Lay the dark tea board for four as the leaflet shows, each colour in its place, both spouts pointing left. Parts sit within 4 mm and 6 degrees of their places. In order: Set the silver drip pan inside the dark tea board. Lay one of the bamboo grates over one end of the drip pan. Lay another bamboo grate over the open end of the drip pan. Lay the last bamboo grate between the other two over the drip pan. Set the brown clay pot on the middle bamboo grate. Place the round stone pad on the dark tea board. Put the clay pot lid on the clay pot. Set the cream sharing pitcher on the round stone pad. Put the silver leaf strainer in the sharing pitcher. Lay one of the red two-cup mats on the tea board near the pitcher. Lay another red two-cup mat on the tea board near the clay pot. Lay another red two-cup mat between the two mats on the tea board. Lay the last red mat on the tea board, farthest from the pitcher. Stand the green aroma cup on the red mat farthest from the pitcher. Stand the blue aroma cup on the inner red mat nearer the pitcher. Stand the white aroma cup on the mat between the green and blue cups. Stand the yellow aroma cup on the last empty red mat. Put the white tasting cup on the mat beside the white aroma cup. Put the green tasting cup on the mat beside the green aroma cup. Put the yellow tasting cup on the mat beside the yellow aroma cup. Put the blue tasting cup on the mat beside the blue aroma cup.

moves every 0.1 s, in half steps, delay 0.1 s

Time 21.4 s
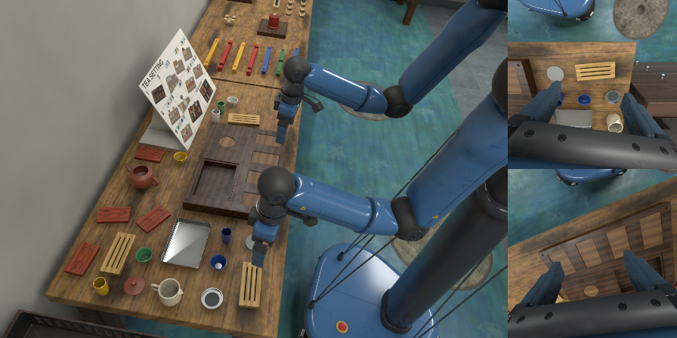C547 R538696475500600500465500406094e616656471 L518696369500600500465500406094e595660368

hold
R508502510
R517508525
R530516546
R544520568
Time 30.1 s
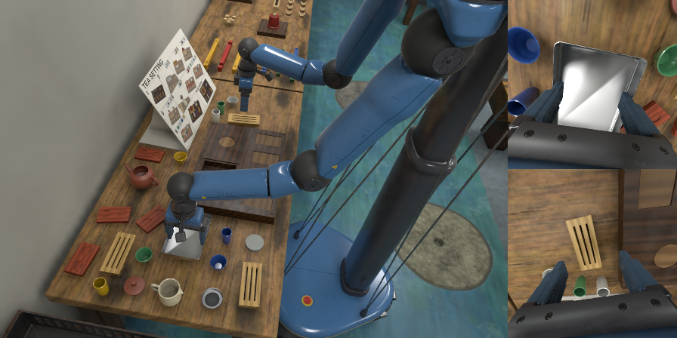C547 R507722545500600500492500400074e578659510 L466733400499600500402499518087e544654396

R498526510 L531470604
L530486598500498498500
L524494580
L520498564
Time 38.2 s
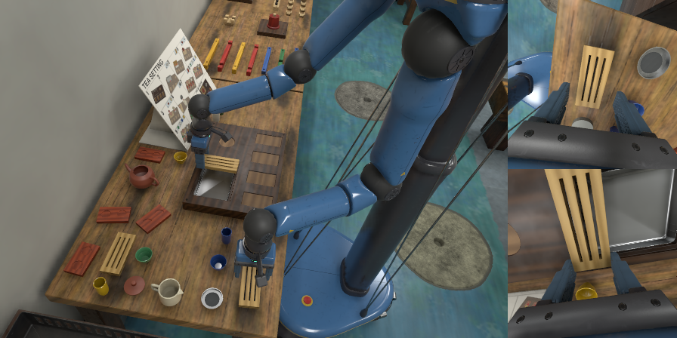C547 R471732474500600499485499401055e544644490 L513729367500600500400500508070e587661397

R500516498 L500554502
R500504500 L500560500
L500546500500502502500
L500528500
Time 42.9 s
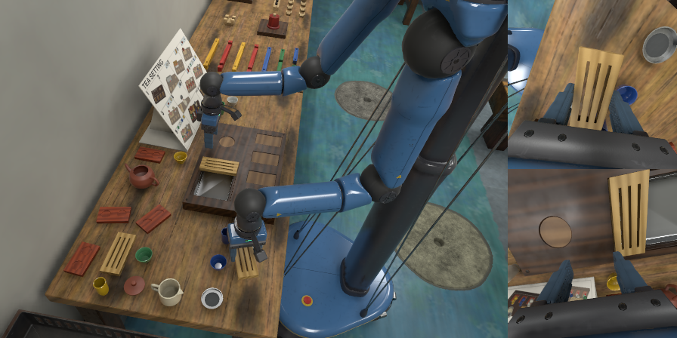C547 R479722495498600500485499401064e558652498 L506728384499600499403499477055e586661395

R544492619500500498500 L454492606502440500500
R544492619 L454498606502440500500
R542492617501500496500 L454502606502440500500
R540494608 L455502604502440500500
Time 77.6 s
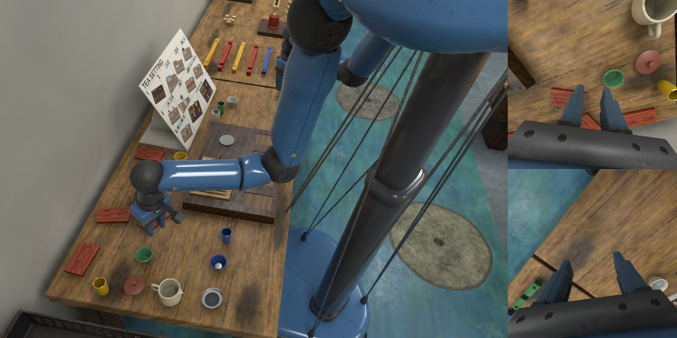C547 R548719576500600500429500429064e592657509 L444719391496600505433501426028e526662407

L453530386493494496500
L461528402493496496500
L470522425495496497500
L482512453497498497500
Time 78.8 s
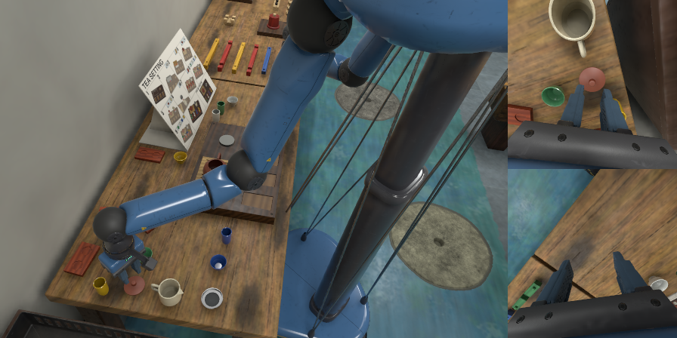C547 R548719576500600500429500429064e592657509 L433729364500600500436500423028e505657397

L500558502
L500548500
L500528500
L500512500
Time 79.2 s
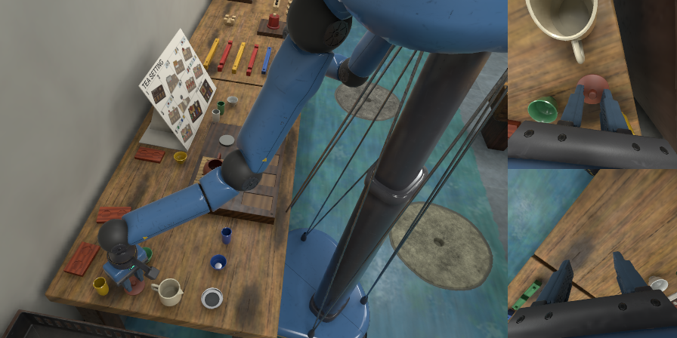C547 R548719576500600500429500429064e592657509 L433740365500600500436500423028e502656395

hold
hold
L500498500500500500481
L500500500
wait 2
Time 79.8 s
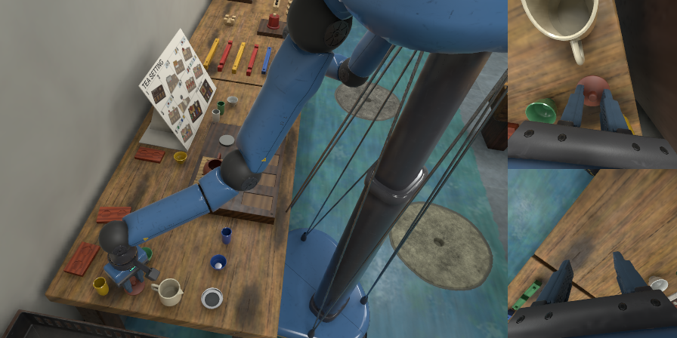C547 R548719576500600500429500429064e592657509 L433741365500600500436500423028e502656395

L500500500
hold
hold
L500500500500500500495
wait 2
L500486500
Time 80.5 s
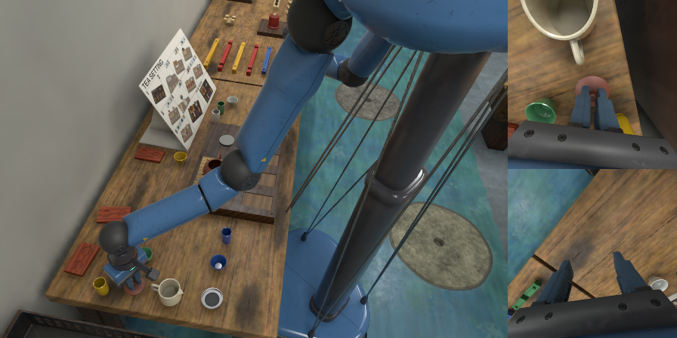C547 R548719576500600500429500429064e592657509 L433741365500600500436500423013e502656395

L503470505
L514452526
L529438550
L542434576
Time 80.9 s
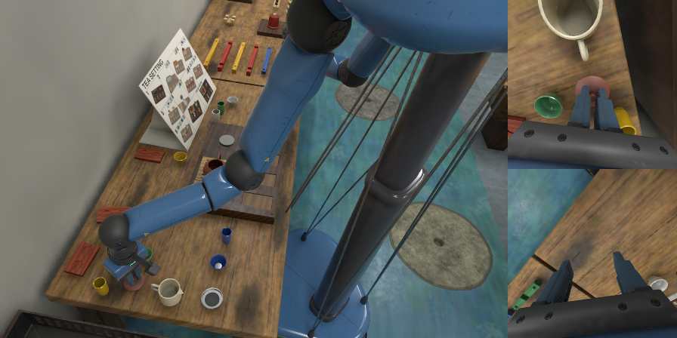C547 R548719575500600500429500429064e592657509 L434735367500600500436500423013e506657397

L550438594
L556448604
L557456606
L559462606
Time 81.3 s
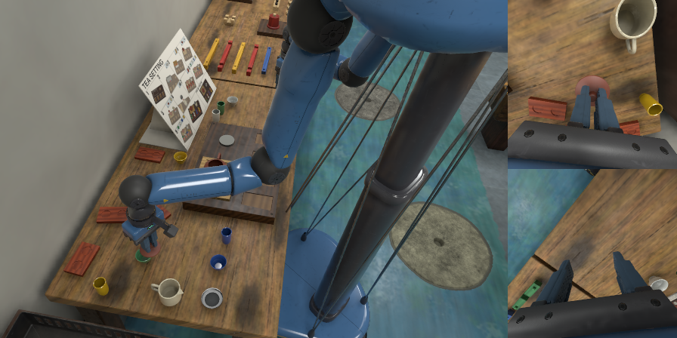C547 R548719576500600500429500429064e592657509 L445722386500600500436500423013e522661406

L559466608
L560472611
L560474613
L560478613
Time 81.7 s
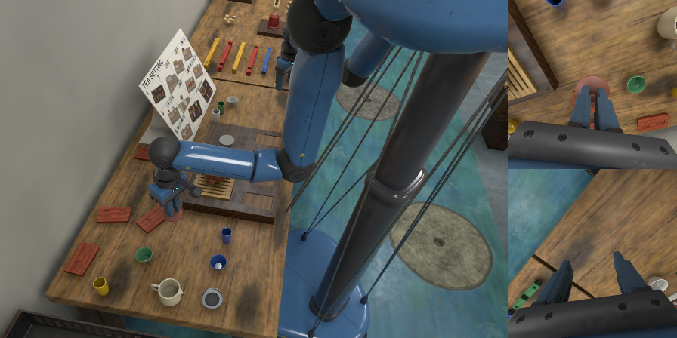C547 R548719576500600500429500429064e592657509 L458714410500600500436500423013e537662408

L560480613
L560484611
L560488611
L558494610
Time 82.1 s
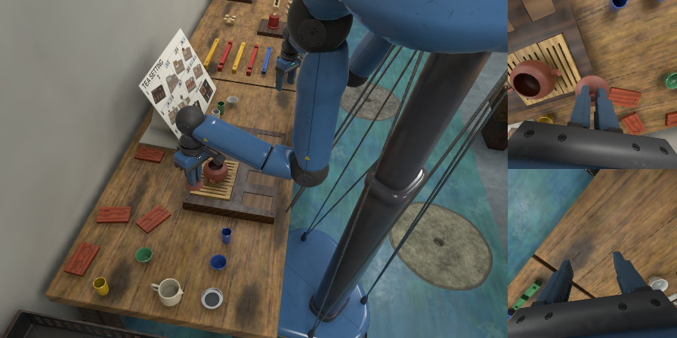C547 R548719576500600500429500429064e592657509 L471709434500600499436499423013e544661403

L554500603
L542510576
L526516545
L511512521
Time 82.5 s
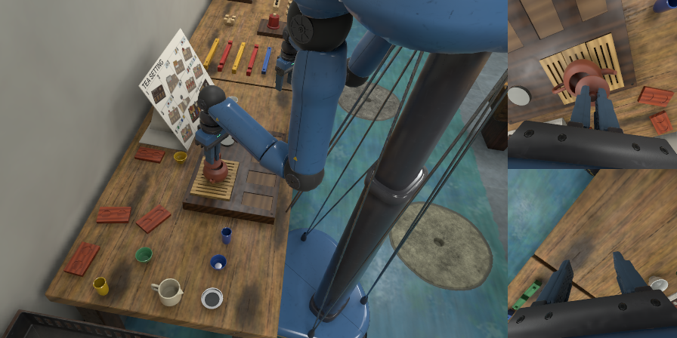C547 R548719576500600500429500429064e592657509 L482709455500600500436500423013e540661401

L503504507
L500500500500500500500
hold
L500502500
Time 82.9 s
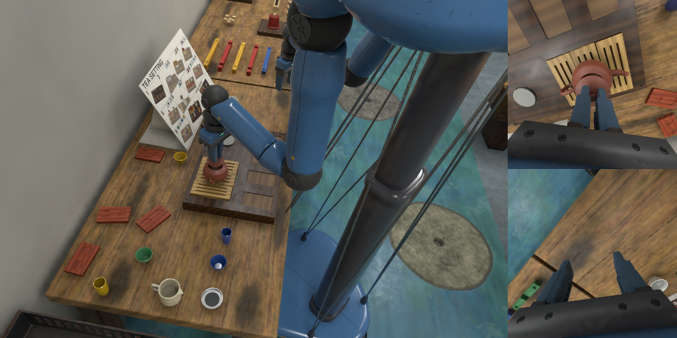C547 R548719575500600500429500429064e592657509 L483711458500600500436500423013e539661401

L501512502497500495500
L501520504494500490500
L499520504
L498518501
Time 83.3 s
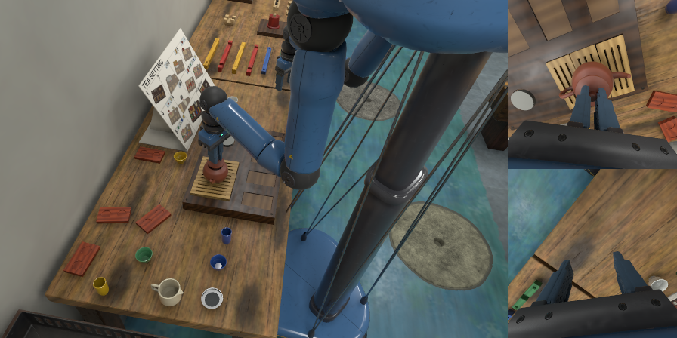C547 R548719576500600500429500429064e592657509 L484714458504600498436501423013e537661403

L500510498
hold
hold
hold
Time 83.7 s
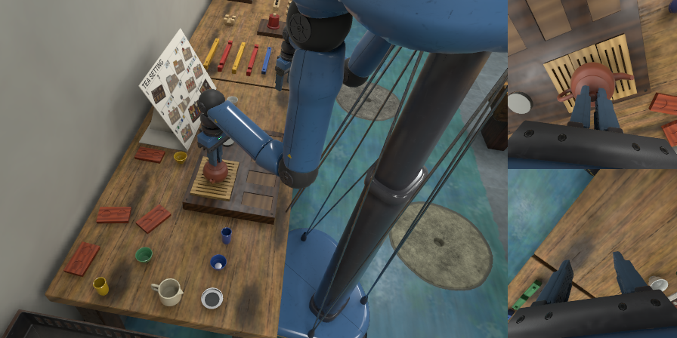C547 R548719576500600500429500429064e592657509 L483716458504600497436501423013e537661403

L500500500500500500512
hold
hold
hold
hold
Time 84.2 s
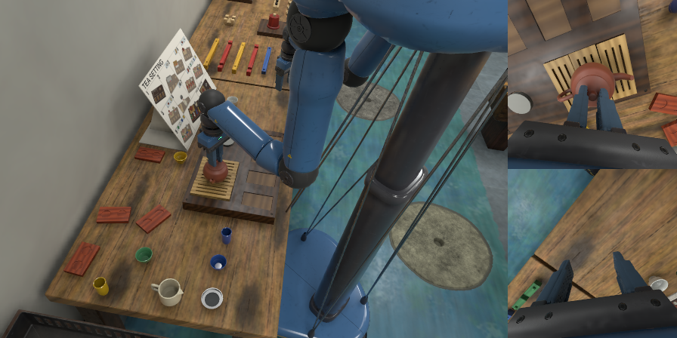C547 R548719576500600500429500429064e592657509 L483716458504600497436501423024e537661403

hold
L500498500
L500486500
L499472498500500500540
L490464481500498500540
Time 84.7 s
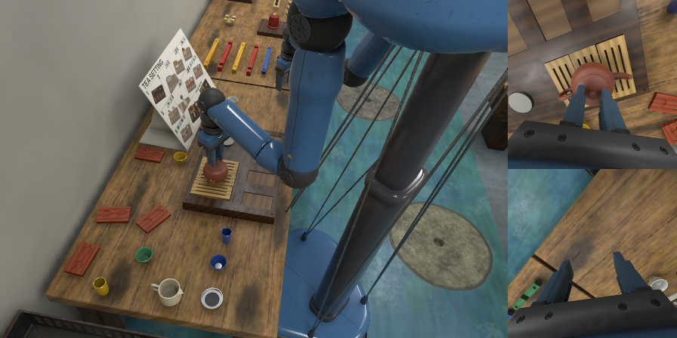C547 R548719576500600500429500429064e592657509 L483715458504600497436501423025e537661403

L479460460500494500540
L464474428500490500540
L453492403500488502540
L452506390500488502527
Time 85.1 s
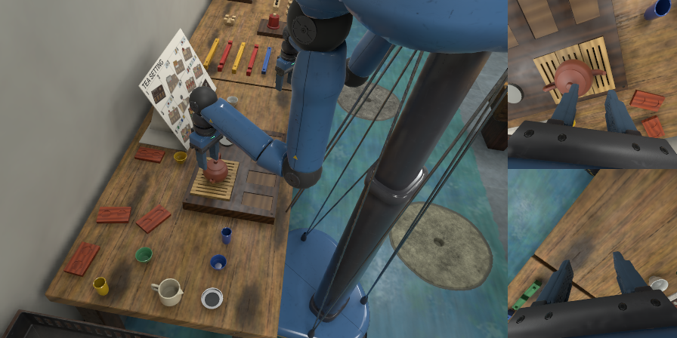C547 R548719576500600500429500429064e592657509 L477708446504600498441501420050e539661403

L453514384500488502500
L458520383500486502500
L462522384500486502500
L466524381499488504500
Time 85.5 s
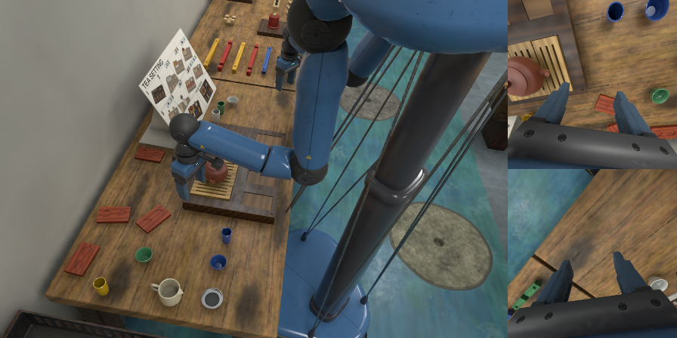C547 R548719575500600500429500429064e592657509 L467711421504600500449502414070e543661406

L469524380499488504500
L475526379498486501500
L480526378498486501500
L484524377497488503500
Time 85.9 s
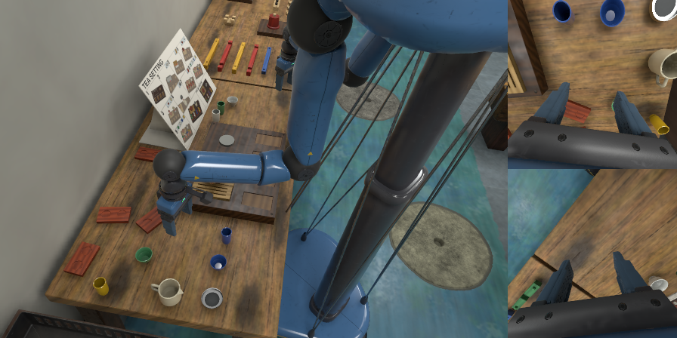C547 R548719576500600500429500429064e592657509 L461716395502600500458501409070e539661410

L486524377497488503500
L491524381500486502500
L498522388500488502500
L501518410498492501500
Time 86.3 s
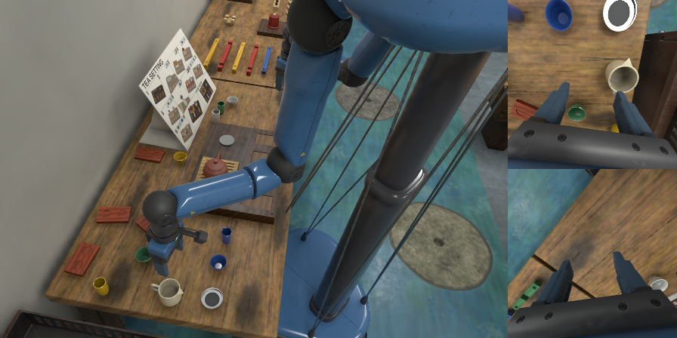C547 R548719576500600500429500429064e592657509 L459721368500600501467501406070e530662408

L501512436498494501500
L500506467498496500500
hold
hold
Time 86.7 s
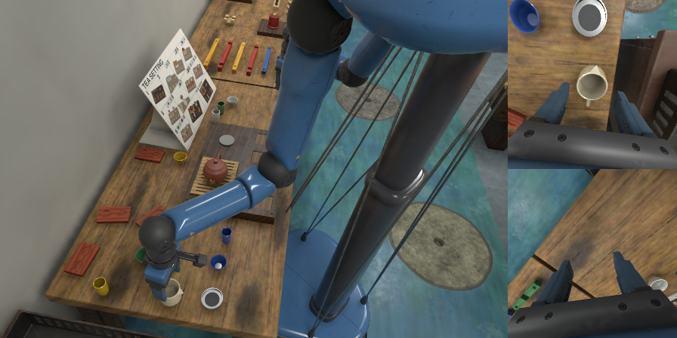C547 R548719575500600500429500429064e592657509 L459724357500600500471500404070e524661403

hold
L500518500
L498538500
L498554500
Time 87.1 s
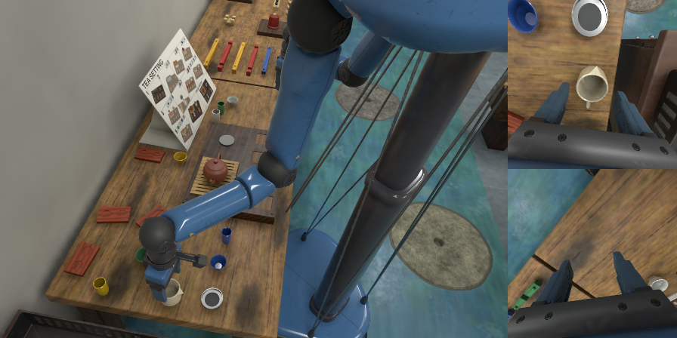C547 R548719576500600500429500429064e592657509 L459727357500600500471500404070e524661403

L500560500
L500548500
L500530500500500502500
L500514500
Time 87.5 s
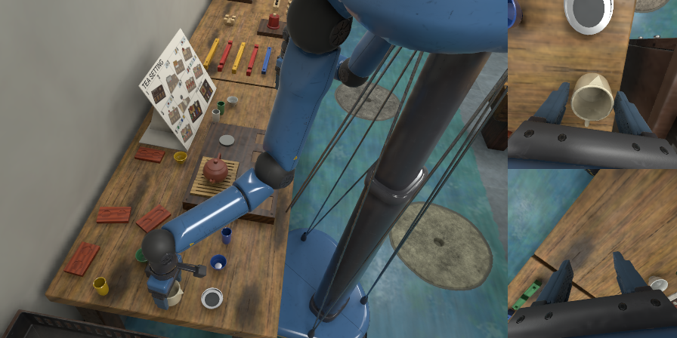C547 R548719575500600500429500429064e592657509 L459737357501600500471500404070e522661402

hold
L500498500
L500498500500500500480
L500500500
hold
L500500500
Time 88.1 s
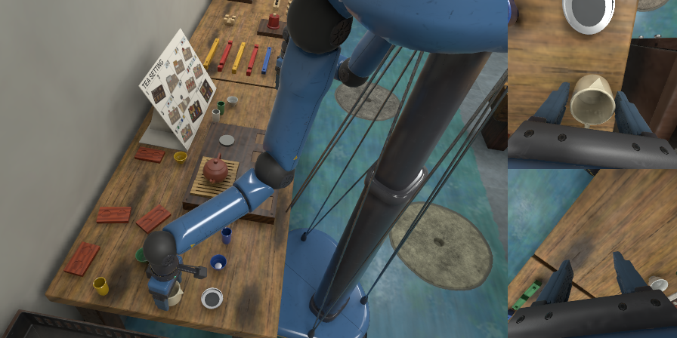C547 R548719576500600500429500429064e592657509 L459739357500600500471500404070e522661402

hold
hold
hold
hold
L500486502500500500492
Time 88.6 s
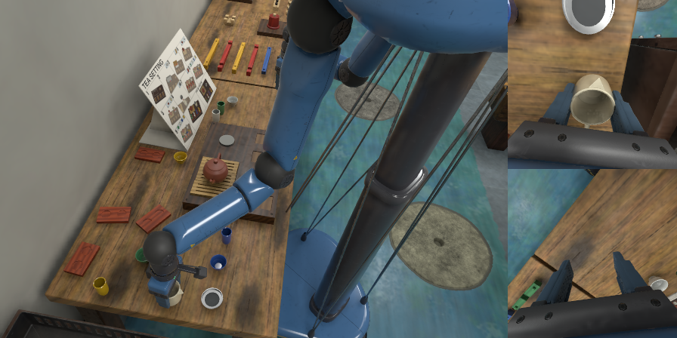C547 R548719576500600500429500429064e592657509 L459739357500600500471500404056e522661402

L501470506
L501452529500508500500
L501436556500516500500
L505432583500522500500
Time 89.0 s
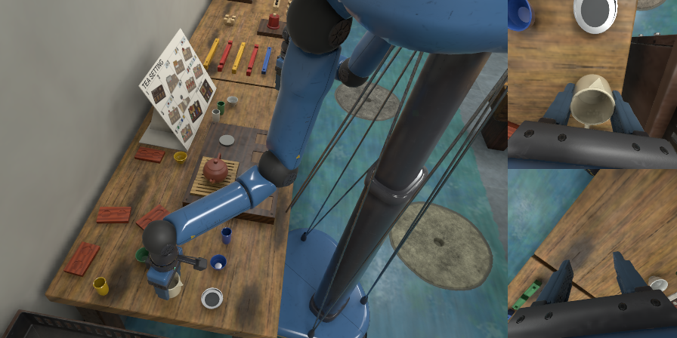C547 R548719575500600500429500429064e592657509 L459731362500600500467500406056e525661404

L507436602500526500500
L508444613502530500500
L510452615502532499500
L511460618502534499500
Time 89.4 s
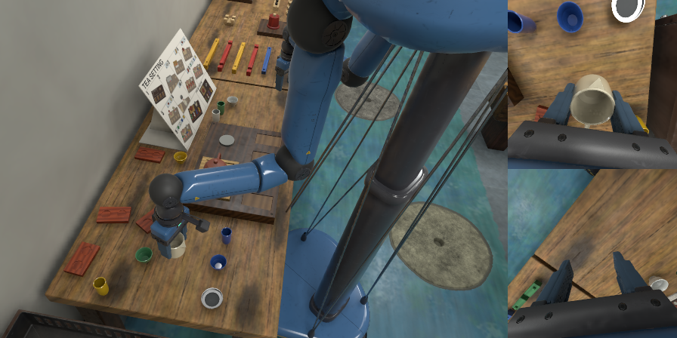C547 R548719576500600500429500429064e592657509 L460717384499600499448499414056e535662410

L513464620502534500500
L517468621502534500500
L518472622502534499500
L520476622502534499500
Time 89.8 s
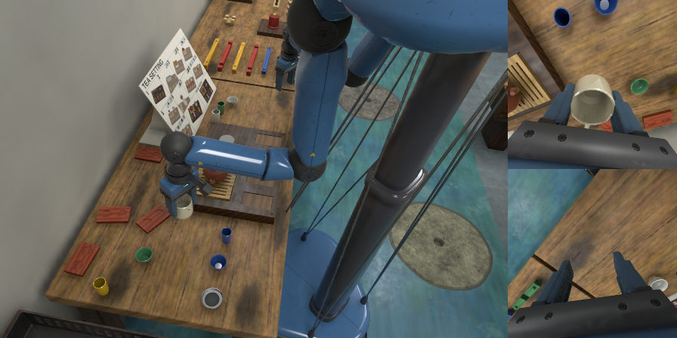C547 R548719575500600500429500429064e592657509 L464710411499600499428499431056e543661409

L522478622502534500500
L524480623502534500500
L526482623500534498500
L528488624500534498500
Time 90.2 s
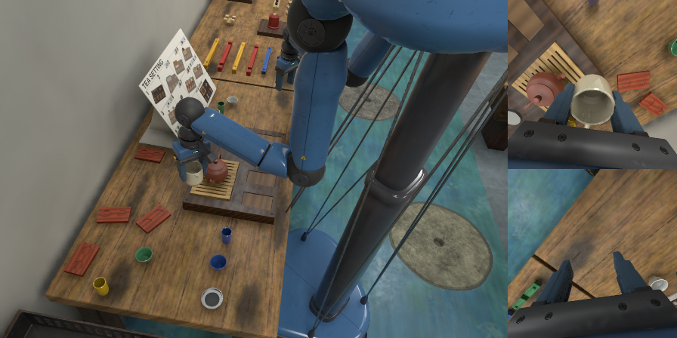C547 R548719575500600500429500429064e592657509 L469705437499600499413499452056e541661405

L530492624502534499500
L533494621502534499500
L537498622502534499500
L539504622502534500500
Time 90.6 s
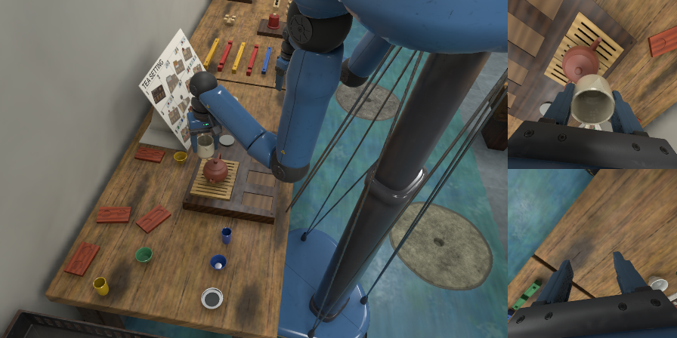C547 R548719576500600500429500429064e592657509 L476703464500600499403500476056e532662408

L539510620502534500500
L540522616500534498500
L541536614500534498500
L538554599502530500500
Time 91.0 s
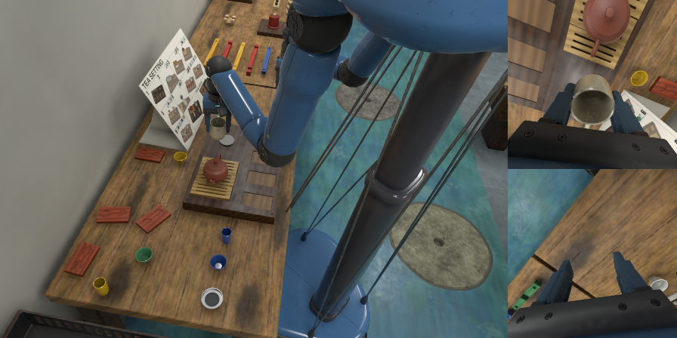C547 R548719576500600500429500429064e592657509 L485707490500600499400500501056e525661420

L534568582502524500500
L521568550502514499500
L508554520
L501532504502502500500
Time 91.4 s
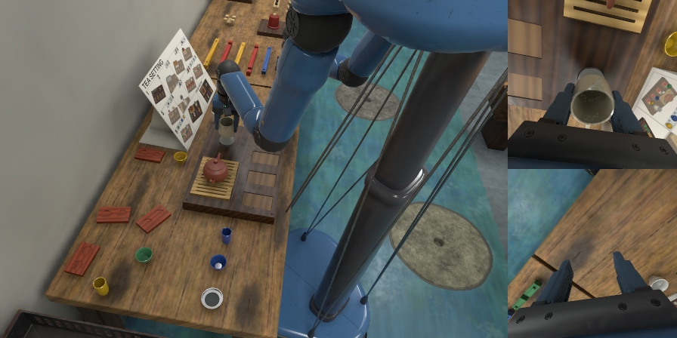C547 R548719576500600500429500429064e592657509 L491721504500600499401500516056e522658431

hold
L500500500
hold
hold
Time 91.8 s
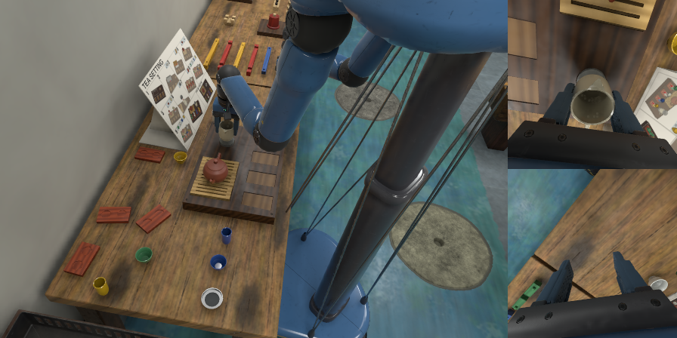C547 R548719575500600500429500429064e592657509 L491724505500600500401500517056e522658431

L502506500
L502514500500502500500
L502516500
L502512500
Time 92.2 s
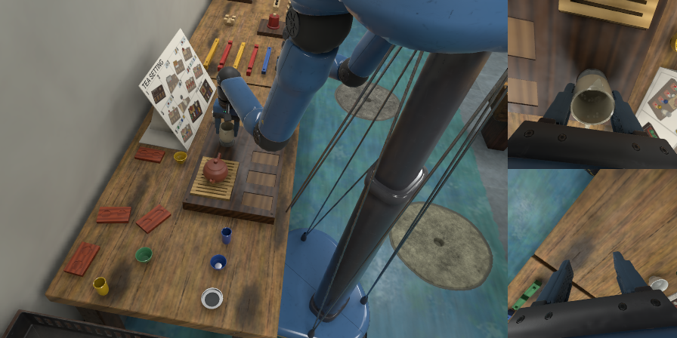C547 R548719576500600500429500429064e592657509 L491726505500600500402500517056e522658431

hold
hold
L500502498500500500512
hold
hold
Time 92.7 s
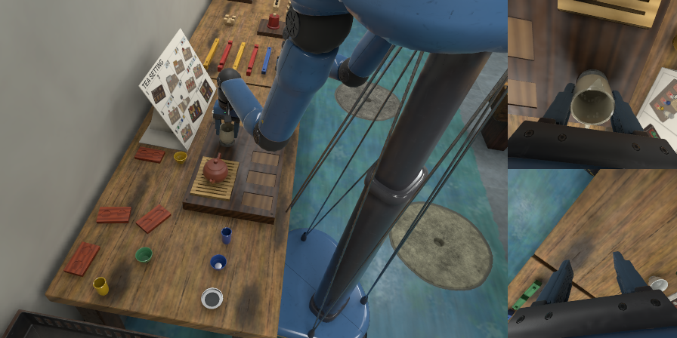C547 R548719575500600500429500429064e592657509 L491727505500600500402500518056e522658432

L500500500
L500496500
L500486500
L500472500
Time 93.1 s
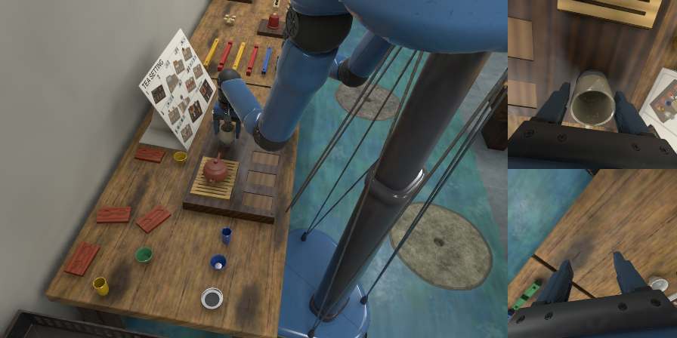C547 R548719576500600500429500429064e592657509 L492727505500600500402500518068e522658432

L500454500
L496442493500500500505
L478444470
L460450445
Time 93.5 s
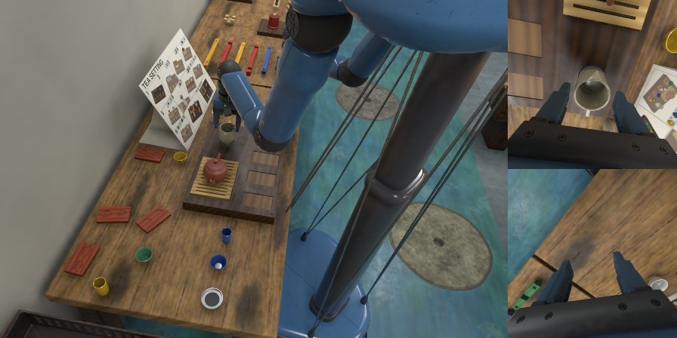C547 R548719576500600500429500429064e592657509 L491718504500600500402500518068e523659430

L445462419502500499500
L439474403
L439484393502500500500
L442490390504500501500
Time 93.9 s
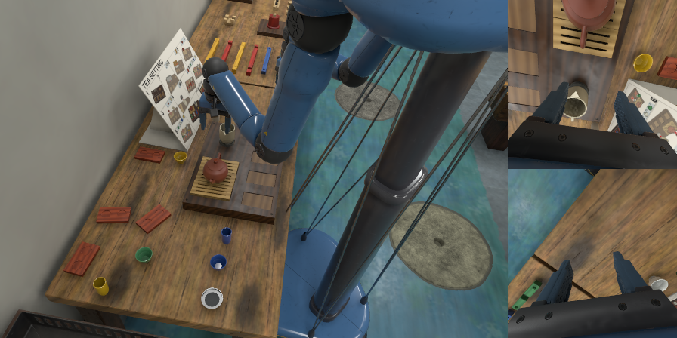C547 R548719576500600500429500429064e592657509 L480709488500600502402500517073e524660421

L447496385
L453502384502500499500
L460504382502500499500
L465506379502500500500
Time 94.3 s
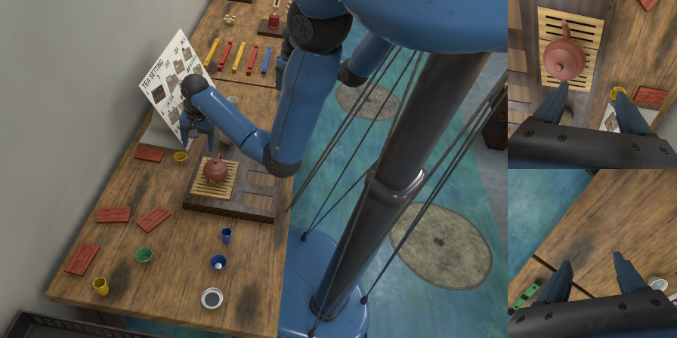C547 R548719576500600500429500429064e592657509 L468707463501600505402500517073e529662411

L474508377504500501500
L482510375
L493510375502498500500
L499512374502498500500
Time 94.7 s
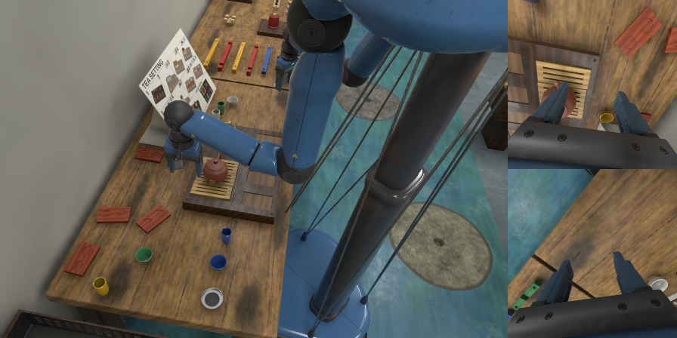C547 R548719575500600500429500429064e592657509 L462709436502600509402500517073e537662407

L507514376502500500500
L515516376502500499500
L523516378502500499500
L531518378502500500500
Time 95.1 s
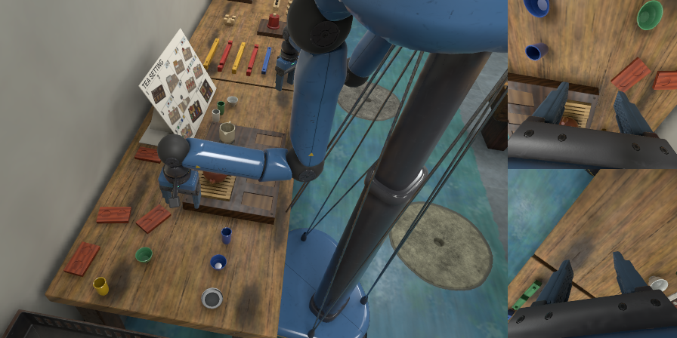C547 R548719576500600500429500429064e592657509 L463711409502599512401500516073e541661409

L539520380502500500500
L544522383
L550526386500500498500
L553528389502500499500
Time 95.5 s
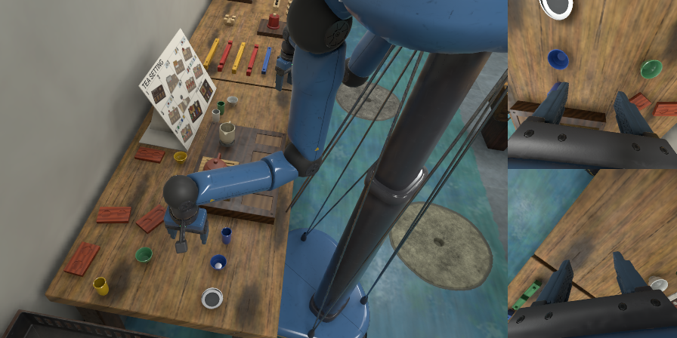C547 R548719576500600500429500429064e592657509 L471715383502599515401499516073e540661413

L555532396
L555536406500500498500
L543536432
L528534459
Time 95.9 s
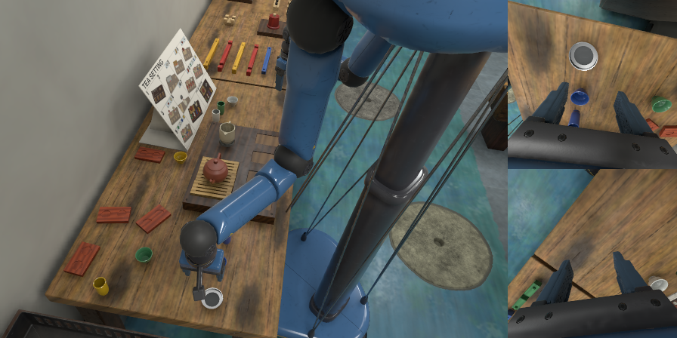C547 R548719576500600500429500429064e592657509 L483722361502598517401499516073e534662411

L513522480
hold
L500500498
L500500500500500500500
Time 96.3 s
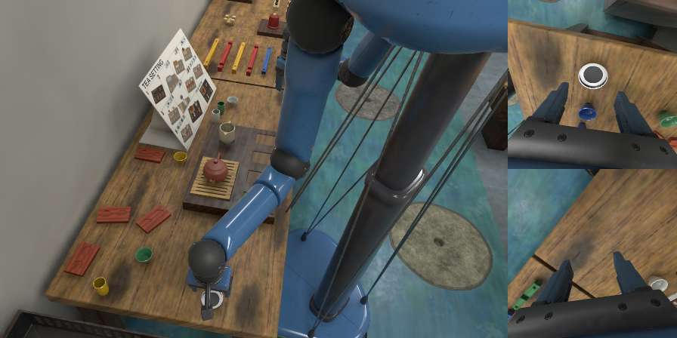C547 R548719575500600500429500429064e592657509 L487727355503599517401500516073e532662409

L500502500
L502518500
L501536502
L501552506
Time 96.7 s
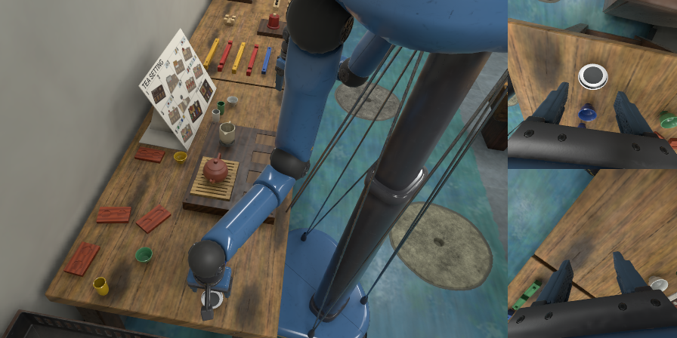C547 R548719576500600500429500429064e592657509 L487728355503599517401500516073e532662409

L501558506
L501546504
L500528502
L500514500
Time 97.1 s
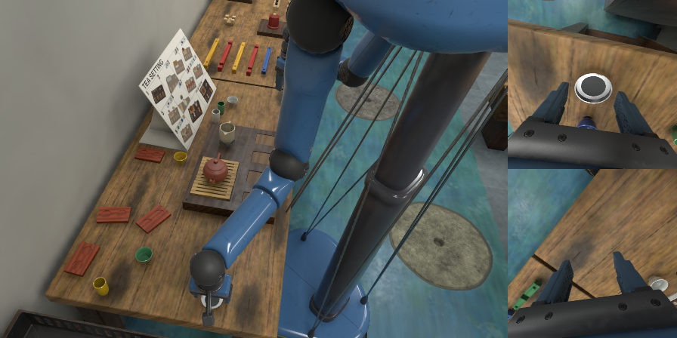C547 R548719576500600500429500429064e592657509 L487740357503598517401500516073e532662408

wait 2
L502500500500500500480
hold
L500500500
hold
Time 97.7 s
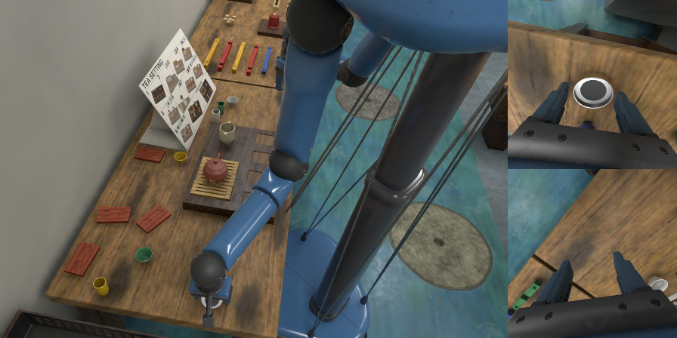C547 R548719576500600500429500429064e592657509 L487742357503599517401500516073e532662408

hold
L500500500
hold
hold
L500500500500500500494
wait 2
L500488500
